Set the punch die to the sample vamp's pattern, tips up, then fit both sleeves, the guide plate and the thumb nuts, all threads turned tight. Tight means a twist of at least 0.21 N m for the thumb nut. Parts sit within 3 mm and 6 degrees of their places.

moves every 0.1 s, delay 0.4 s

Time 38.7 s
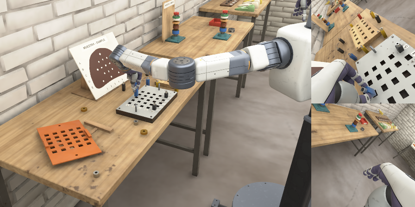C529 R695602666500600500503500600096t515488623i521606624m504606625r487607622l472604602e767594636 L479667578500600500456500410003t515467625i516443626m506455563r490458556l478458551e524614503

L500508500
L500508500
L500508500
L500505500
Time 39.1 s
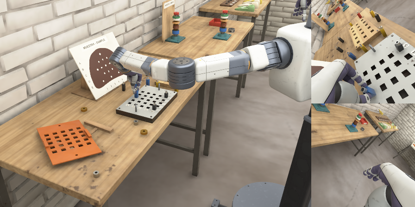C529 R695602666500600500503500600096t515488623i521606624m504606625r487607622l472604602e767594636 L479669578501600500456500410003t515467625i516443626m506455563r490458556l478458551e524614503

hold
hold
Lt501492498i501508498r500499499
L500499500t500497499i500503499r500499500
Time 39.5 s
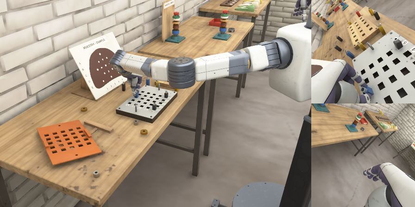C529 R695602666500600500503500600096t515488623i521606624m504606625r487607622l472604602e767594636 L479672578501600500456500410003t515467625i516443626m506455563r490458556l478458551e524614504

Lt500501500i500499500r500501500
Lt500503500i500497500r500501500
Lt500505500i499495500
Lt500508500i499491499m500502503r500500503l501502502
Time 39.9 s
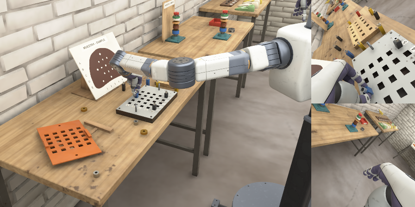C529 R695602666500600500503500600096t515488623i521606624m504606625r487607622l472604602e767594636 L479672578500600500456500410003t515467625i516442626m506455563r490458556l478458551e524614504

Lt500504500i499493499m500501504r500501504l501503503
Li500496500m500501508r500501508l500502505
Lt500498500
L500493500t500499500m500500503l500501503
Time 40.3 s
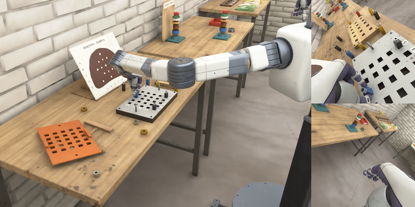C529 R695602666500600500503500600096t515488623i521606624m504606625r487607622l472604602e767594636 L479672578500600500456500410009t515471625i515439626m506455563r490458556l478458551e524614504

L500480500m500500502r500500502l500500502
L497466504501499500500m500500502r500500502
L493458512500497500500l501500502
L484463526500494500500m500500502l501500502
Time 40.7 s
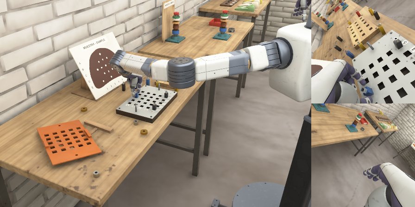C529 R695602666500600500503500600096t515488623i521606624m504606625r487607622l472604602e767594636 L479672578500600500456500410014t515473625i515433626m506457571r490460564l478461556e524614504

L474478543500490500500m500500502
L468494552500488500500
L468505553499487500500
L473513544499489501500
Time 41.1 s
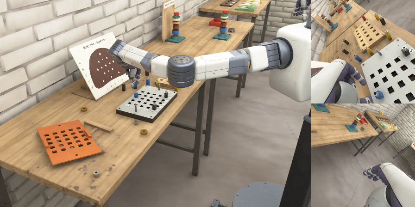C529 R695602665500600500503500600096t515488623i521606624m504606625r487607622l472604602e767594636 L477659581500600500459500409013t515473625i515433626m506457572r490460566l479461558e524613505

L480520533500491501500
L486524520500493501500
L492525510
L496519504500498501500
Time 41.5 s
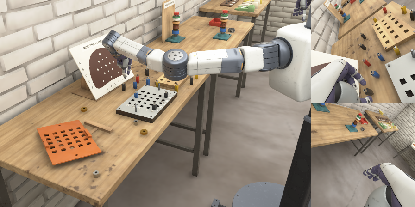C529 R695603666500600500503500600096t515488623i521606624m504606625r487607622l472604602e767594636 L465657599501600500473500404013t515473625i515433626m507457574r490460566l479461560e520616527

hold
hold
L500500499
hold
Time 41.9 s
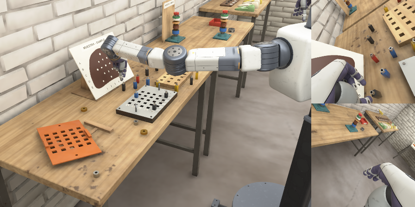C529 R695602666500600500503500600096t515488623i521606624m504606625r487607622l472604602e767594636 L461665607501600500481500402013t515473625i515433626m507457574r490460566l479461560e522617542

L500499500
L500491500500497500500
L500484500500492500500e497493481
L500487499500481501500
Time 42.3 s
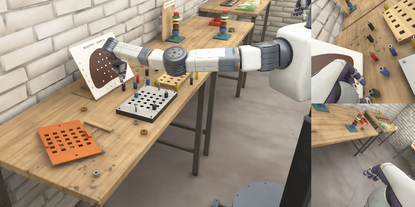C529 R695602666500600500503500600096t515488623i521606624m504606625r487607622l472604602e767594636 L461667607500600500481500402013t515473625i515433626m507457574r490460566l479461560e522618542

L501495499500470500500
L502502499500464500500
L502503500501462500500
L501503501501462500500
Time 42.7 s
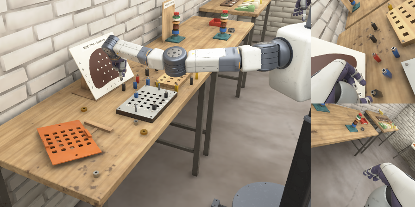C529 R695602666500600500503500600096t515488623i521606624m504606625r487607622l472604602e767594636 L460663607500600500488500401013t515473625i515433626m507457574r490460566l479461560e521618539

L501503501501462500500
L500503501501461500500
L500503501501461500500
L500503500500461500500
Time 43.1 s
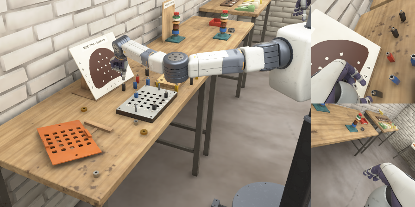C529 R695602665500600500503500600096t515488623i521606624m504606625r487607622l472604602e767594636 L461663606500600499534499406013t515473625i515433626m507457574r490460566l479461560e521617523

L500503500500462500500
L500505501500466500500e499500514
L500507501500472500500
L500505500500483500500
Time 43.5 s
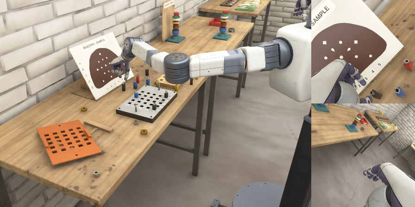C529 R695602665500600500503500600096t515488623i521606624m504606625r487607622l472604602e767594636 L461664606500600500576500435013t515473625i515433626m507457574r490460566l479461560e521616518

hold
hold
L500500500500500500500
hold
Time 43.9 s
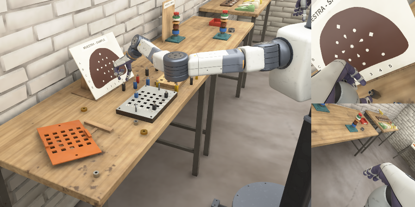C529 R695603666500600500503500600096t515488623i521606624m504606625r487607622l472604602e767594636 L461666607500600500596500471013t515473625i515433626m507457574r490460566l479461560e520616523

L500504500
L500511500500501500500
L500516499
L500517499
L500514500
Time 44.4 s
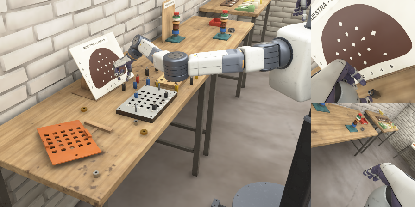C529 R695602666500600500503500600096t515488623i521606624m504606625r487607622l472604602e767594636 L461667607500600500597500474013t515473625i515433626m507457574r490460566l479461560e520616524

L500510500
hold
L500502500
hold
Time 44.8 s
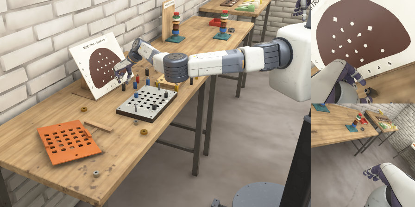C529 R695602666500600500503500600096t515488623i521606624m504606625r487607622l472604602e767594636 L461672606500600500596500474013t515473625i515433626m507457574r490460566l479461560e521618524

hold
Lt500494500i500507500
hold
Li500507500
Lt500495500i501507500
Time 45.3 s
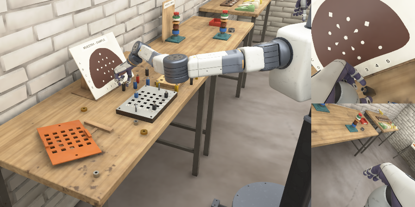C529 R695602666500600500503500600096t515488623i521606624m504606625r487607622l472604602e767594636 L461674606500600500596500474013t515473625i515433626m507457574r490460566l479461560e521619524

Lt500495500i501507500
Lt501498499i501504499
Lt501494498i501507497m500500499r500500499l500500499
Lt502490496i502511495m500500497r500500497l500500497
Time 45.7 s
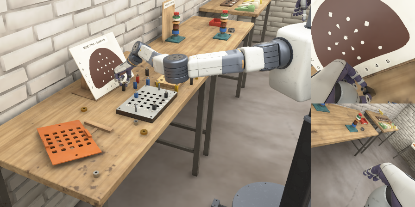C529 R695602666500600500503500600096t515488623i521606624m504606625r487607622l472604602e767594636 L461674606500600500596500474004t515468625i515440626m507457574r490460566l479461560e521619524

L500494500i501510496l501500497
L500481499t501489497m500500497r500500497
L504467495500501500500m500500497r500500497l501499497
L510457486500503500500m500500497
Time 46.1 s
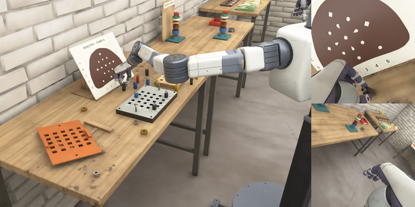C529 R695602666500600500503500600096t515488623i521606624m504606625r487607622l472604602e767594636 L461674606500600500596500474003t515467625i516442626m507457574r490460566l479461559e521619524

L520458474500504500500i502510497m500500497r500500497
L529466460500505500500m500500497r500500497l500500498
L537479450500506499500
L541490445500507499500m500500497r500499497l500500498
